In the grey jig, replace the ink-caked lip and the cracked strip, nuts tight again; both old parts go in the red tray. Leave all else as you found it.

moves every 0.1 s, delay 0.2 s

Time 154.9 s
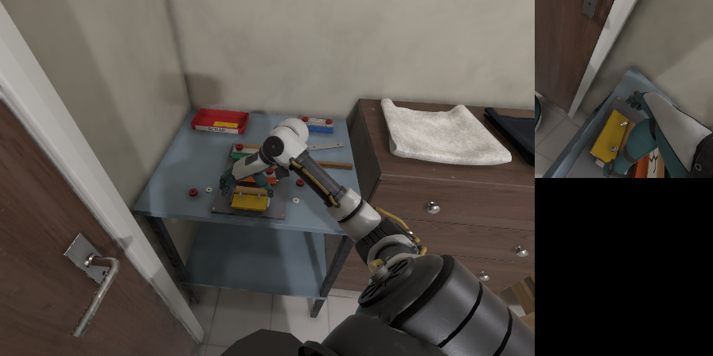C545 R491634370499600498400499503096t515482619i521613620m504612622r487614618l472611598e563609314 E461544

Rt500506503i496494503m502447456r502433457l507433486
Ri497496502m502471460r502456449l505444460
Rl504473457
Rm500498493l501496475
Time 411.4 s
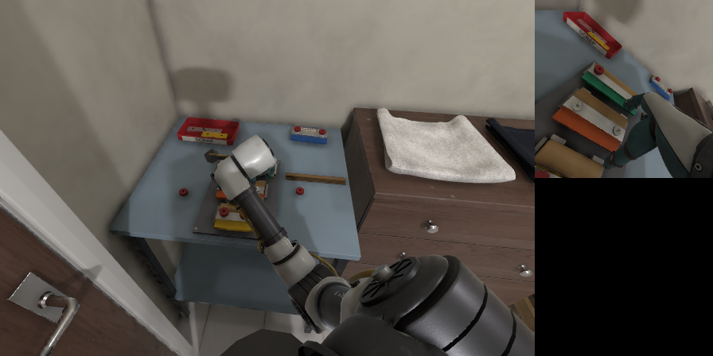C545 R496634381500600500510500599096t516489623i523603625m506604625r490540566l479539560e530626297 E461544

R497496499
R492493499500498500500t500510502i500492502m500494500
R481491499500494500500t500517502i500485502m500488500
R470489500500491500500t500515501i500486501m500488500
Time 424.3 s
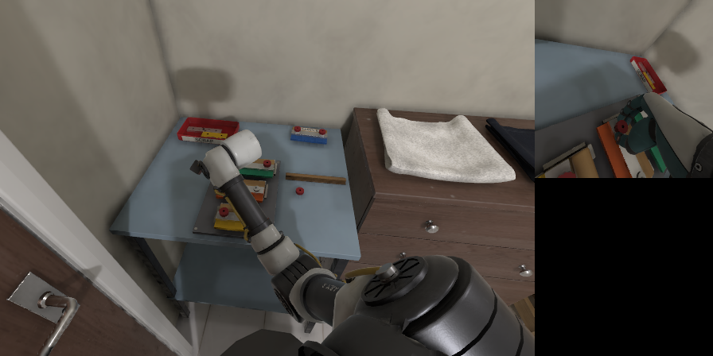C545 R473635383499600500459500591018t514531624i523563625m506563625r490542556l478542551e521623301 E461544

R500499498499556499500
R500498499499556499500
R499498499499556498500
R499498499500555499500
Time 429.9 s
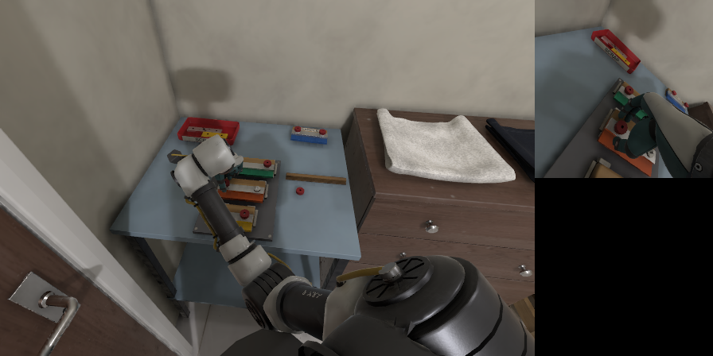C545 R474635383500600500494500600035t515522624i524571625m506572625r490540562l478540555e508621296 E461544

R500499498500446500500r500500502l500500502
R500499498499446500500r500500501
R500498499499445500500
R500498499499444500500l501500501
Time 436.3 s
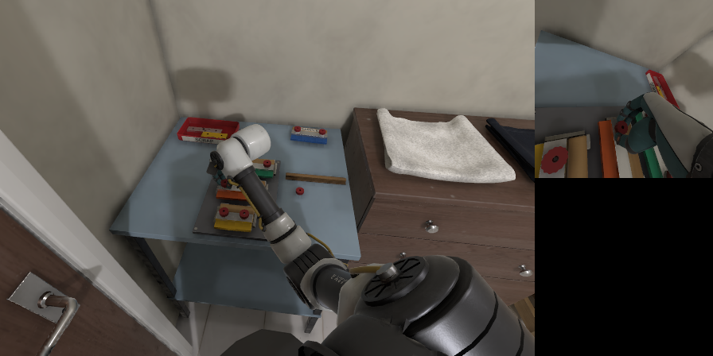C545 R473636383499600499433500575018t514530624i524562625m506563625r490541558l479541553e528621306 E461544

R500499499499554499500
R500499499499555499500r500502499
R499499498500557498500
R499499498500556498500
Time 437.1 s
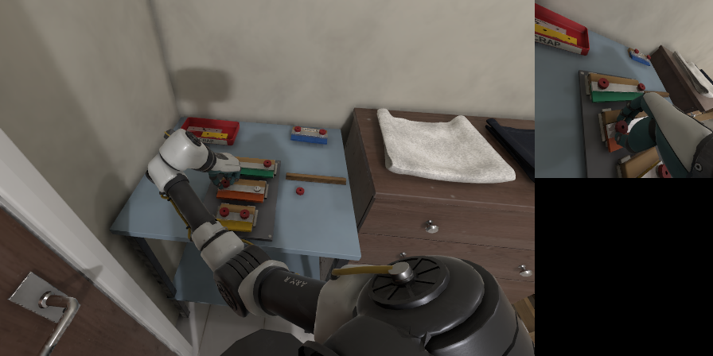C545 R473636383499600500578500562018t514530624i524562625m506563625r490543555l478542551e495612300 E461544

R500498498500490500500t500498500i500503500m500503500
R500499499500462501500t500496500i500504500m500504500
R500499498500447500500t500492500i500509500m500508500r500499502l500499501
R501498498500445500500t501494500i500507500r500498506l501498505
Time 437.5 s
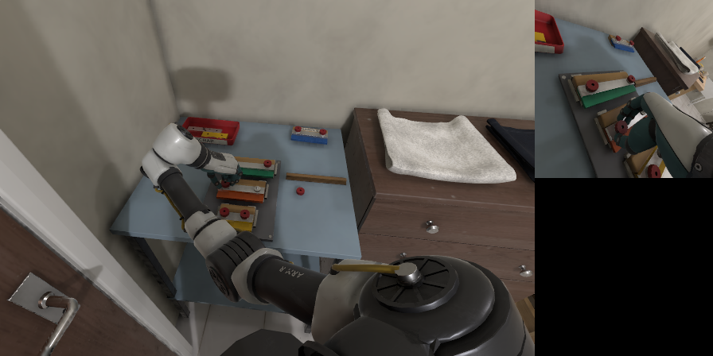C545 R474636383500600500584500554023t514528624i524565626m506566625r490543555l478542551e492607304 E461544

R500498499500445500500i500504500m500503500r500498504l500499504
R500498500501444500500t501500500r500497504l501498504
R500498499501444500500r500498504l501498503
R500498499500445500500l501499503
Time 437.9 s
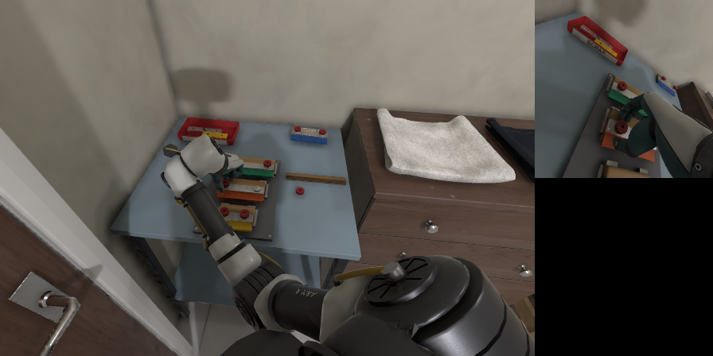C545 R473636383500600499517501599036t514521624i524572626m506572625r490541560l478540555e503619296 E461544

R500498499500447500500
R500498498500447500500r500500502l500500501
R500498498499446500500l500500501
R500498499499445501500r500501501
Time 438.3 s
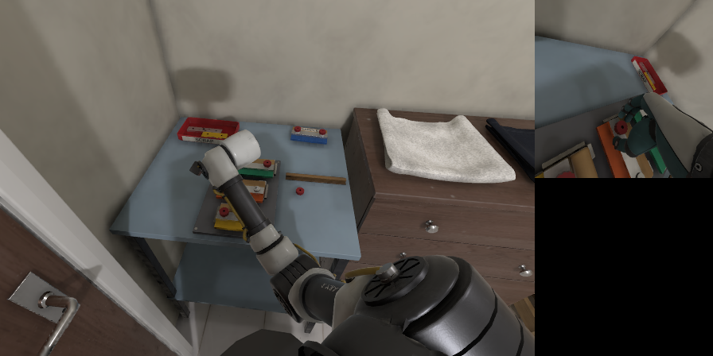C545 R473636383501600501440500580035t515522624i524572626m506572625r490539564l479539558e521623301 E461544

R500498499499444501500r500501501l500501501
R500498499499444500500
R500498499499444500500t500511500i500488500m500489500
R500497499499445501500t501505499i500497499m500498499
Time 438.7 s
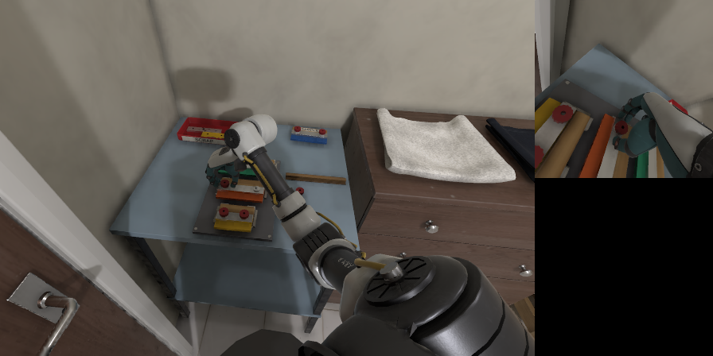C545 R473636383501600501401501511035t515522624i524572626m506572625r490540566l478539559e532615315 E461544

R500497498499456501500t500505500i500493500m500495500
R500497498500477501500t500499500i500495500m500496500
R500497498t499499500i500495500m500496501
Ri499498499m500496500
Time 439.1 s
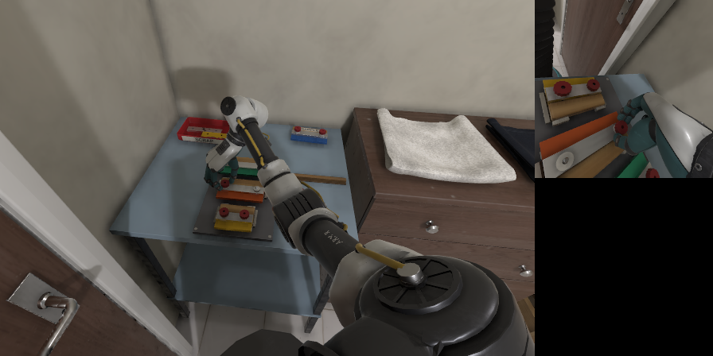C545 R473636382500600500417499444023t515527625i524565626m506566625r490540566l478539560e521601326 E461544

Rt500510498i499496499m500498499r500500499l501500499
Rt502518496i499493498m500495497r500500497l501500497
Rt502522493i498490497m500493496
R500498499m500492496r500500497l501500497
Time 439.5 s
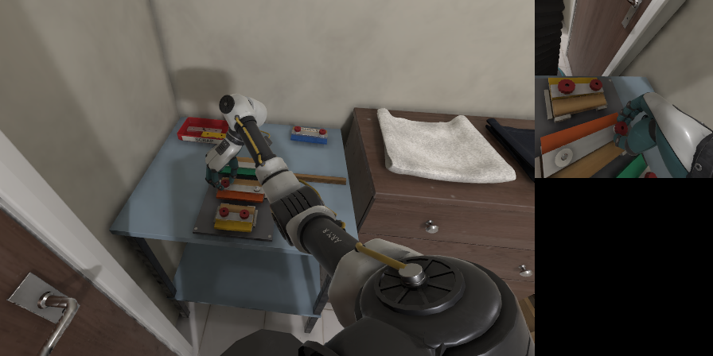C545 R473636383499600500418499443020t515527624i524562626m506563625r490540565l479539559e520600327 E461544

Ri498488496m500490496r500500497
Rt501519494r500500497l500500498
Rt501516496i499490497m500491497r500500497l500500498
Rt501513497i498492498m499493498r500500497l500500498
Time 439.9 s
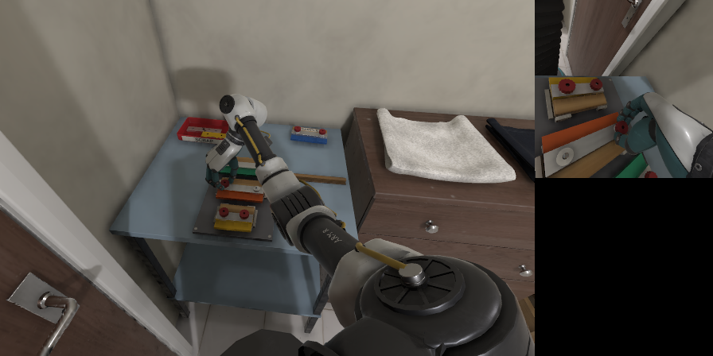C545 R473636383499600500418499443018t516530624i524562626m506563625r490540561l479539555e520600327 E461544

R500498499500502499500l500501498
R500498499500519499500t501514496r500501498l500501498
R500499500501539500500t501517495i498490497m500492497
R501499499501551500500t501519494i498489496m500492496l500501499
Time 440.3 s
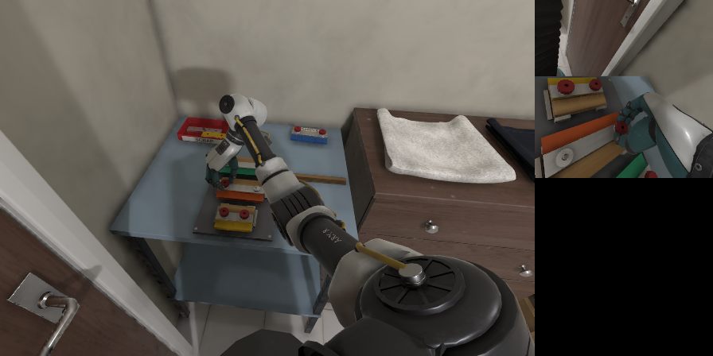C545 R473636383500600500415500447019t516529625i524562626m506563625r490540558l479540553e520600327 E461544

R501499499500555500500t501520493i498488496m500491496r499501499l500501499
R500499499500556500500
R499499499501556500500r499501499
R499499499501556500500r500502499
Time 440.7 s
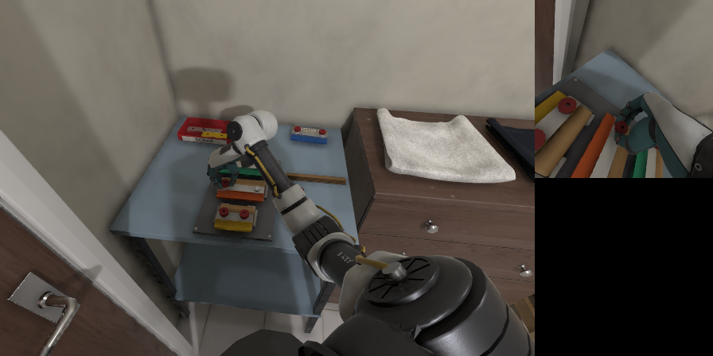C545 R473636383500600500402501518018t515530624i524562626m506563625r490541557l478541551e532612318 E461544

R500498499500555500500
R500498499500554500500
R500499499500554499500
R500499499500554499500t505520494
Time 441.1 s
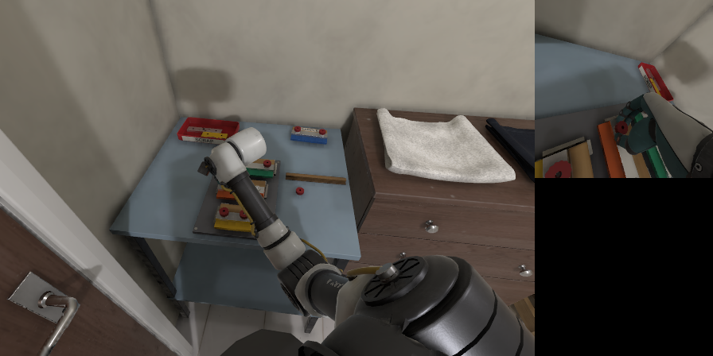C545 R473636383499600500447500585018t514529624i524561626m506563625r490543556l478541551e525622303 E461544

R500499499500556499500
R500498498500557499500
R499499498499557499500
R499499499499555499500
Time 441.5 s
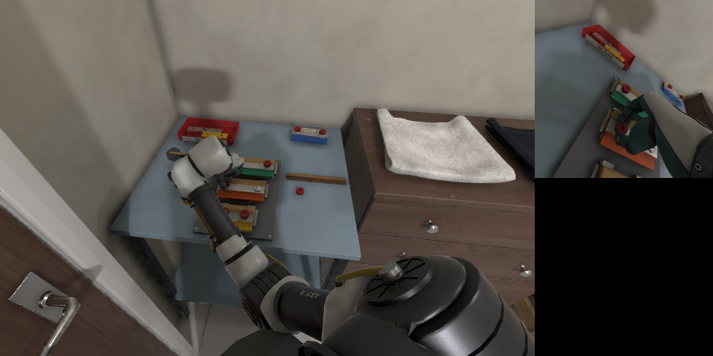C545 R474636383499600500525500597018t514529624i524561626m506563625r490543556l478541551e507621295 E461544

R500498499499553499500
R500498498499541499500t502510497i499495498m500495498
R500498498499523499500t501500500i500500501m500499500
R500498498499497500500t501498500i500502500m500502500
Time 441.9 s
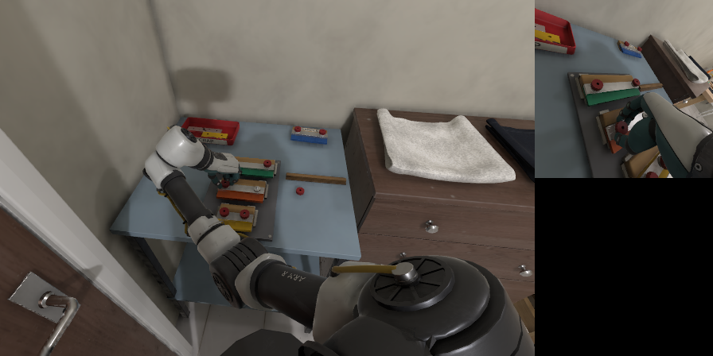C545 R474636383500600501586500551018t514529624i524561626m506563625r490543556l478541551e494610303 E461544

R500498498500468500500t501496500i500504500m500504500
R500499497500449500500t501492500i500511499m500508500r500499502l500499501
R501499498500443500500i499510499m500508500r500497503l501497503
R501498499500444500500t500497500i499506500m500504500r500499505l501498505
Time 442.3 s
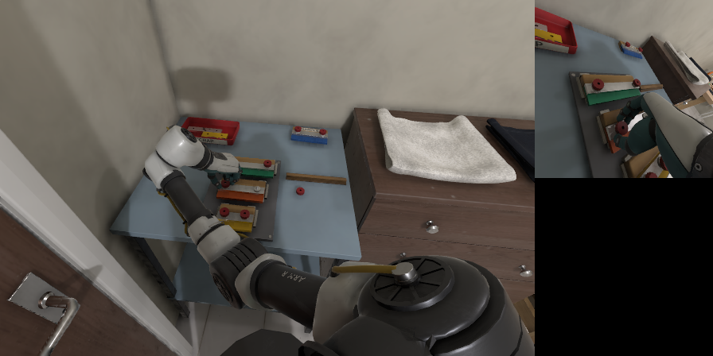C545 R474636383500600500575500567025t514525624i524565626m506566625r490543556l478541551e494610302 E461544

R500498499500444500500t500501500i500501500r500499503
R499498499501445500500i500499500r500500502l500500502
R500498499501445500500r500500502l500500502
R500499499500445500500r500500502
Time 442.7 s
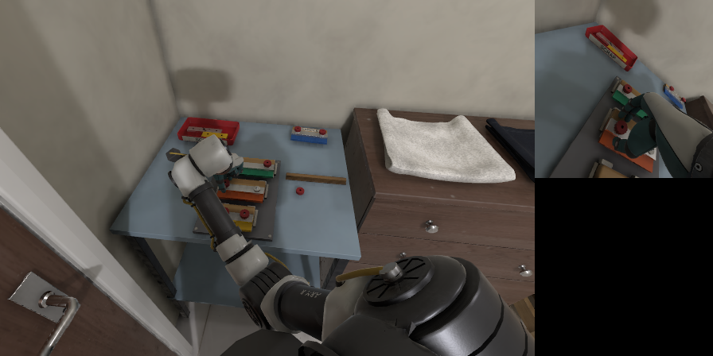C545 R474636383500600500501500600036t515521624i524572625m506572625r490541561l479539556e507621296 E461544

R500499498499447500500r500500502
R500498498499447500500t500509500i500491500m500491500r500499504l500500503
R500498499499445501500t500503500i500498500m500498500r500499503l500500502
R500498499499453501500i500498500m500498500
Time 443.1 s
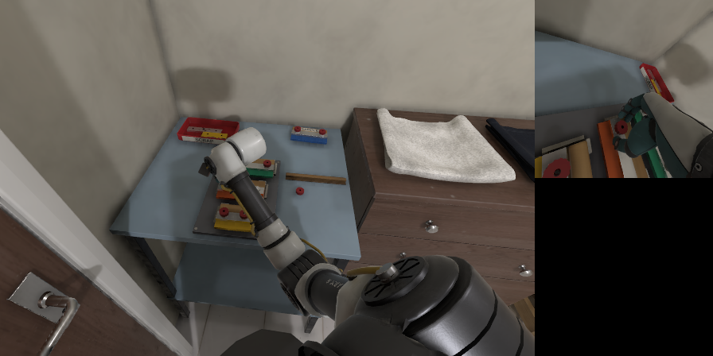C545 R473636383501600500428500569034t515522624i524571625m506572625r490541563l478539558e525622303 E461544

R500497499500474501500t500501500i500495500m500495500
R500498499500492501500t500499500i500495500m500495500
Ri500494500m500495500
Rt501506499i500497499m500498499
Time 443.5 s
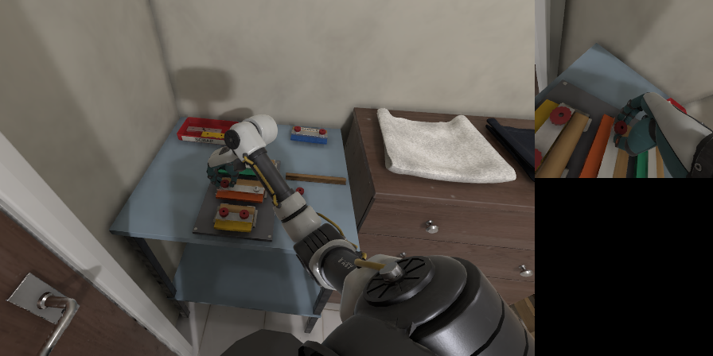C545 R473636383500600501403500523024t515526624i524565626m506565626r490540566l478539559e533615314 E461544

Rt501514497i499494498m500495498r500501498l501501498
Rt502518495i499493497m500493496r500500497
Rm500493497r500500497l501501497
R500499498t502516496i498491498m500492497r500500497
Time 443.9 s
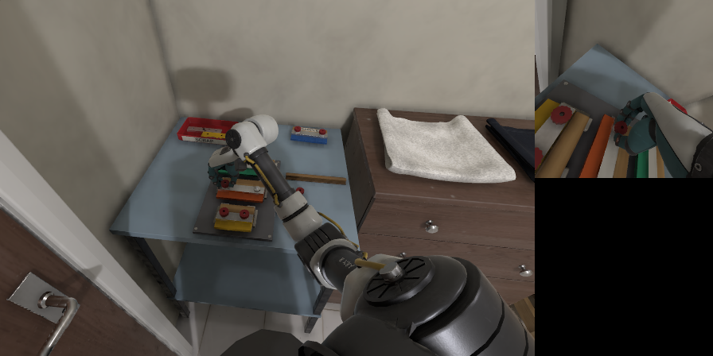C545 R473636383499600500403499523019t515528624i524562625m506562625r490540565l479539558e533615315 E461544

Rr500500497l500500498
Rt502517495i498491497r500500497l500500498
Rt502518495m499491497r500500497l500500498
R500499499500501499500t502519494i499490496m499491496l500501498
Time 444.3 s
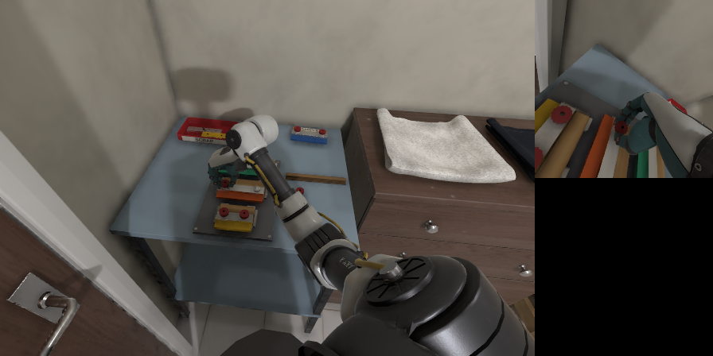C545 R473636383499600500403499523018t515529624i524562626m506562625r490540561l479540555e534615315 E461544

R500499499500515499500r500501497l500501498
R500499499500533500500l500501498
R500498498500542500500
R500499499500545500500i498491497r499501499l500501499
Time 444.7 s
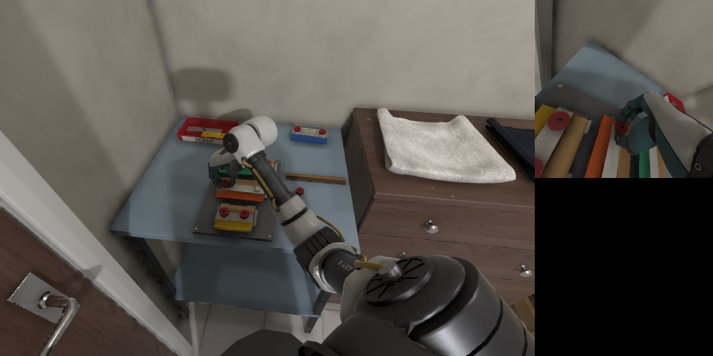C545 R473636383500600500407500537017t514529624i525561625m506562625r490541558l478541553e533616313 E461544

R500499499500544500500
R500499499501544500500
R500499499500545499500t506518494r500502499
R500499499500544499500
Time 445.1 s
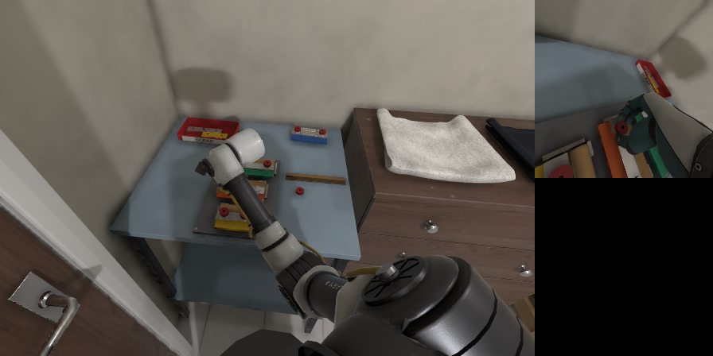C545 R473636383499600500449500586017t512530624i525561625m506563625r490542556l478542551e524622302 E461544

R500499499501530499500
R500498498501512499500
Rt509518494i497491497
R501498499500501500500
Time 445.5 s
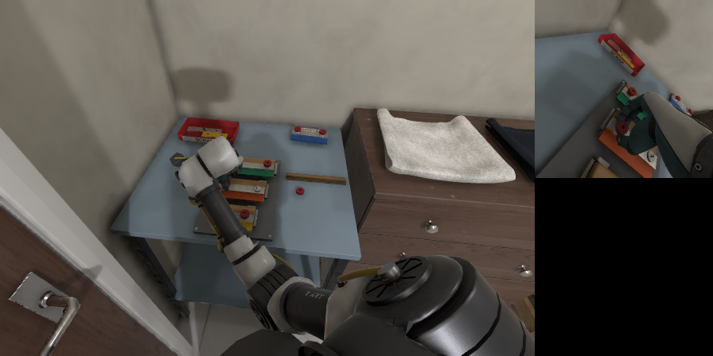C545 R474636383500600500498500600017t511530623i525561625m505563625r490543556l478542551e510622296 E461544

hold
R500498499
hold
hold
R500499499500510500500
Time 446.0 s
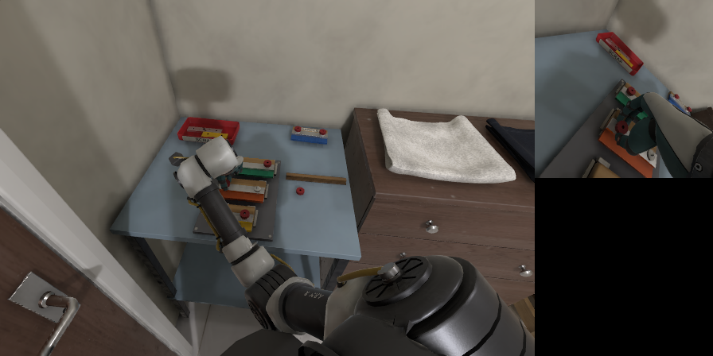C545 R474636383500600500499500600017t513530623i524561625m505563625r490543556l478542551e510622295 E461544

R500499499500519500500
R500498499500515500500
Rt508518495m500490496
hold
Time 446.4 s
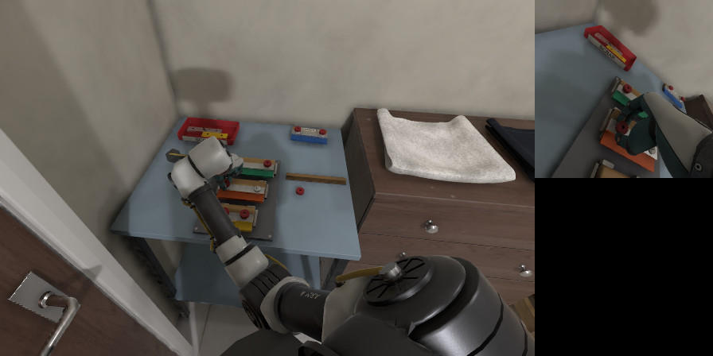C545 R473636383500600500515500599017t513530623i524561625m505563625r490543556l478542551e507621295 E461544

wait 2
Rt504510498i499495499m500495499
Rt499500500i500499500m499500500
Rt500498500i500502500m500502500
Rt500496500i500504500m500504500
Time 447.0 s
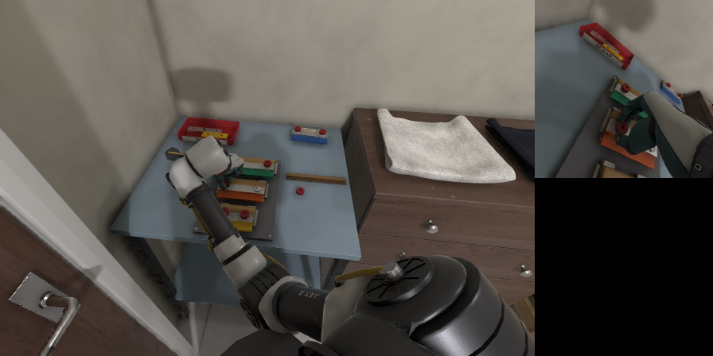C545 R474636383500600500517500599018t514529624i524561625m506563625r490543556l478542551e506621295 E461544

R500499498t501492500i500510500m500509500r500499502l500499501
Rt502493500i499510500m500508500r500496504l501498505
Rt501496500i499506500r500499505l500499503
Rr500499503l501498503
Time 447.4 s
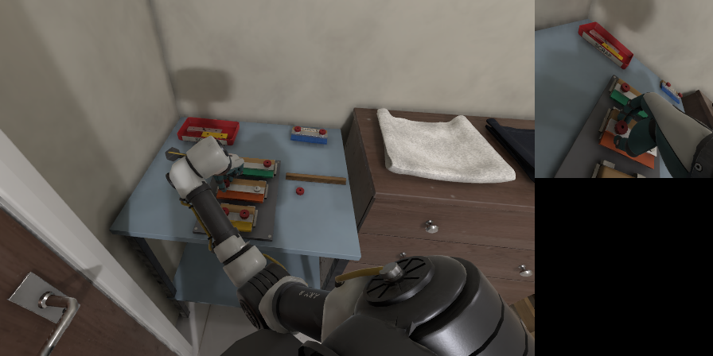C545 R474636383500600500517500599032t514522624i524569625m506570625r490542557l478541552e506621295 E461544

Rm501500500r500501504l501498503
Rt501501500
Rr500501503l500500502
Rr500500502l500500502
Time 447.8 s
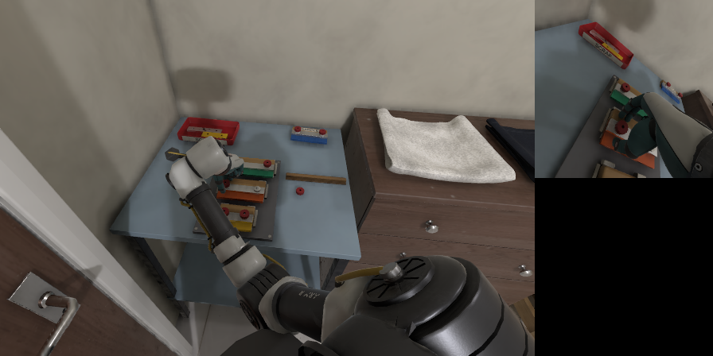C545 R474636383500600500517500599038t514520624i523573625m506573625r490541562l479539557e506621295 E461544

hold
Rr500499501
Rr500499501
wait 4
R499495498
R499492498
R500489499
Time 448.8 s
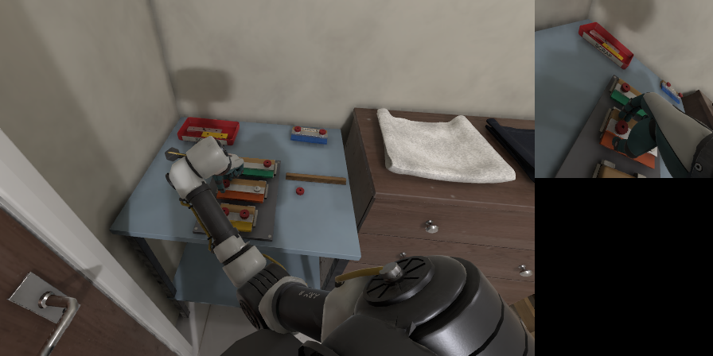C545 R474636383500600500517500599037t515521624i523573625m507573625r490540566l479539559e506621295 E461544

R500487499
R500488499
R500491498
R500494498
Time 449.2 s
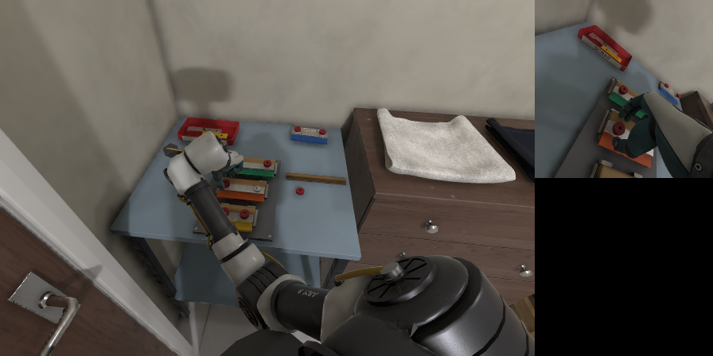C545 R473632383499600500517500599037t515521624i523573625m507573625r490540566l479539559e505620296 E461544

hold
hold
hold
hold
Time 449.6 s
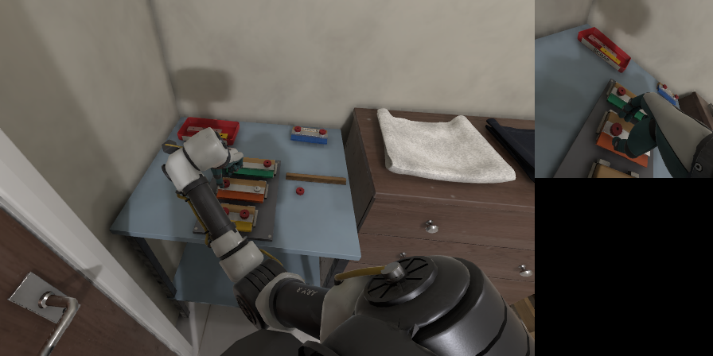C545 R473630383500600500517500599037t515521624i523573625m507573625r490540566l479539559e504619296 E461544

R506498499
R514497500
R526495500500499500500
R538494500
R546494501500499499500
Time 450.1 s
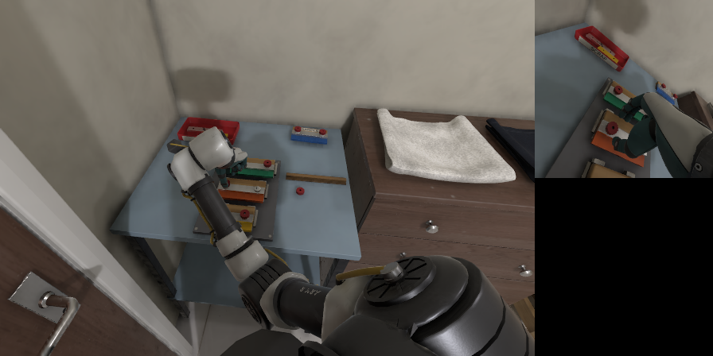C545 R478630383499600500517500599037t515521624i523573625m507573625r490540566l479539559e507620297 E461544

R549494501500498499500
R550495501500498500500
R551498501500498500500
R552501501
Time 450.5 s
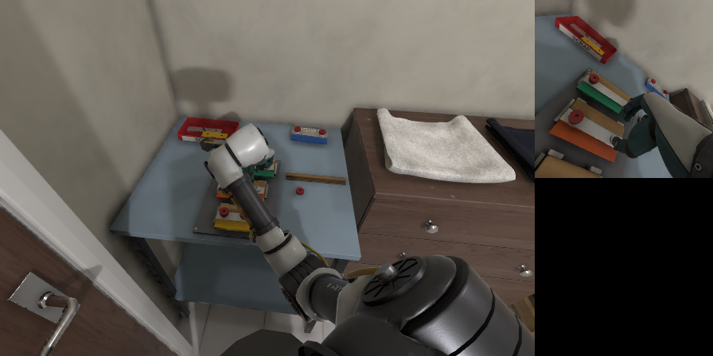C545 R497628384500600500514500599037t515521624i523573625m507573625r490540566l479539559e525623301 E461544

R550503501500499500500
R545505501500498500500
R540508500
R529511500500499500500
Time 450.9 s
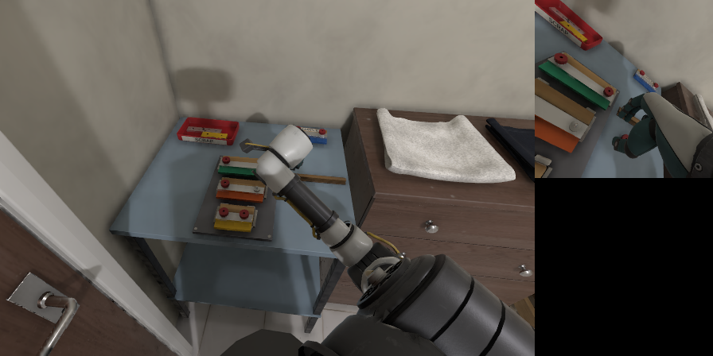C545 R519630385500600500512500599037t515521624i523573625m507573625r490540566l479539559e560617305 E461544

R518513500
R508512500
R502510500
hold
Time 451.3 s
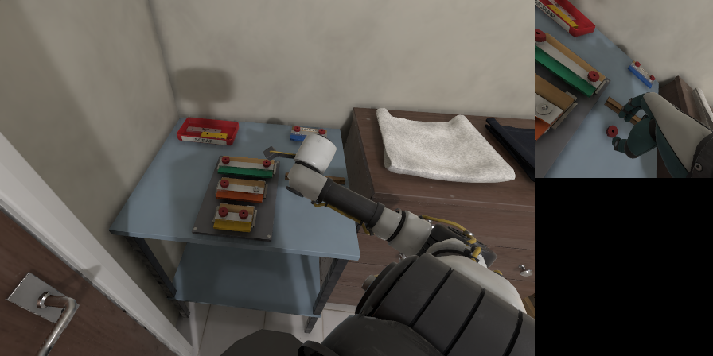C545 R530635385500600500511500599037t515521624i523573625m507573625r490540566l479539559e585600305 E461544

R499501500
hold
hold
hold
